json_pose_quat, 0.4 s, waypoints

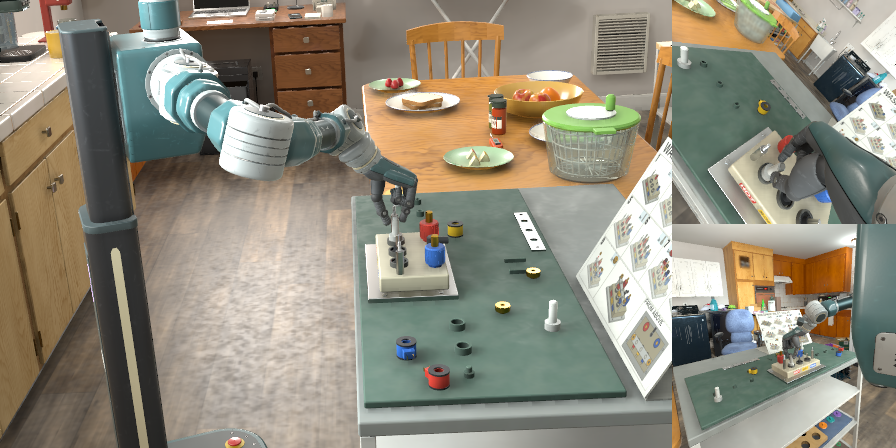R 414 -257 905, 3 1 -100, 100 0 3, 8, tips 17 30 124, 17 62 126, 6 44 64, -10 43 56, -22 42 51. Base. Camera -216 -1800 1548, 29 88 -36, 94 -33 -5
{"arm": {"position": [0.414, -0.257, 0.905], "rotation": [0.007, 0.706, 0.708, 0.015], "gripper": 0.008, "thumb": [0.017, 0.030, 0.124], "index": [0.017, 0.062, 0.126], "middle": [0.006, 0.044, 0.064], "ring": [-0.010, 0.043, 0.056], "little": [-0.022, 0.042, 0.051]}, "base": [0.000, 0.000, 0.000]}

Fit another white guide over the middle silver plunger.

{"arm": {"position": [0.427, -0.226, 0.937], "rotation": [0.010, 0.701, 0.713, 0.014], "gripper": 0.014, "thumb": [0.016, 0.027, 0.124], "index": [0.016, 0.067, 0.126], "middle": [0.006, 0.045, 0.072], "ring": [-0.010, 0.041, 0.064], "little": [-0.021, 0.038, 0.057]}}
